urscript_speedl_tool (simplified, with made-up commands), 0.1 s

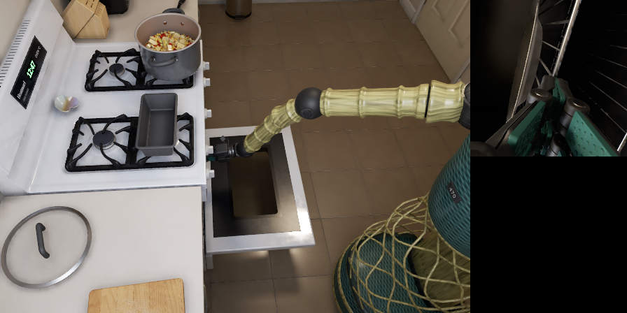R -145 1396 1005, -98 21 -6, 21 98 1, 0. Camera 1628, 2 81 59, 100 -2 0

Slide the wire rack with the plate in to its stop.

speedl(in_tool([-0.006, 0.004, -0.160, 0.00, 0.00, 0.00]), a=5)
rq_move(214)
